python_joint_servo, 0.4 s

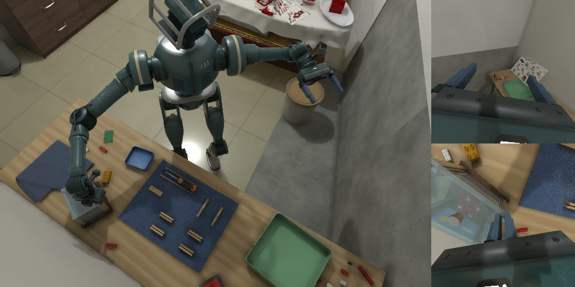R joints 65 60 -59 64 -105 93 -163, 506 -509 143, 0 0 -100, 30 95 0, 8. L joints -14 77 57 128 56 -64 -143, 441 451 523, 98 16 -13, 16 -99 1, 110. Torso joints 409. Base. Camera 965 -102 1308, -47 12 -88, 23 97 1
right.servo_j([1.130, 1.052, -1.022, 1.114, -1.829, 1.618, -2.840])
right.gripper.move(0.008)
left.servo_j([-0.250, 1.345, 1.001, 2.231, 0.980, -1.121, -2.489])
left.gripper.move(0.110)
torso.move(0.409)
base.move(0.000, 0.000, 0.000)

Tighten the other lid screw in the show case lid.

right.servo_j([1.111, 1.040, -0.988, 1.103, -1.852, 1.624, -2.118])
right.gripper.move(0.000)
left.servo_j([-0.250, 1.349, 0.998, 2.230, 0.979, -1.120, -2.485])
